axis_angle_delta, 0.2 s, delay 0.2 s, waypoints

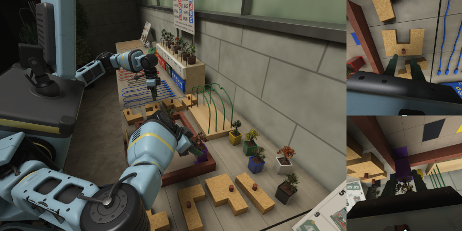R 584 -201 104, 64 -1 -77, 1 100 0, 42. L 529 275 111, 1 -1 -100, 36 93 -1, 34. Base. Camera 385 -657 601, 21 80 -56, 95 -30 -8

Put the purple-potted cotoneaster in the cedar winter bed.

right position: 0.0 -0.1 -1.0; rotation: -0.17 -0.73 -0.66 0.6; gripper: 3.2
left position: 0.0 0.0 0.0; rotation: -0.58 0.16 -0.80 0.6
base: 0.0 0.0 0.0
